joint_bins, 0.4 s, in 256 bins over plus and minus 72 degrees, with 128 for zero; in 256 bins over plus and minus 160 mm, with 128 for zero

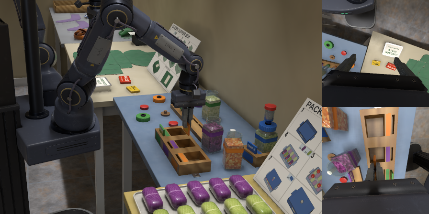R joints 40 16 18 106 -29 54 -84, 386 -399 111, 1 0 -100, -97 22 -1, 5. L joints -21 -6 -11 107 -21 84 14, 328 256 286, 0 0 -100, 0 100 0, 110. Torso joints 502. Base. Camera -404 -1517 742, 48 79 -39, 86 -51 3

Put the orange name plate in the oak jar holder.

148 121 121 131 137 122 99 0 128 128 128 128 128 128 128 255 128 128 128 128
